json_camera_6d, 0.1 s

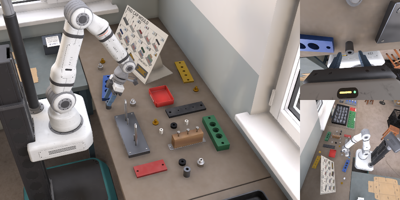R -211 0 1889, -45 76 46, 30 62 -73, 53. Base. Camera 2015, 0 -76 -65
{"arm": {"position": [-0.211, 0.000, 1.889], "rotation": [0.841, 0.191, 0.507, 0.300, 0.615, -0.729], "gripper": 0.053}, "base": [0.000, 0.000, 0.000]}

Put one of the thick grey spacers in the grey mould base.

{"arm": {"position": [-0.211, 0.013, 1.900], "rotation": [0.841, 0.190, 0.506, 0.300, 0.615, -0.729], "gripper": 0.053}, "base": [0.000, 0.000, 0.000]}
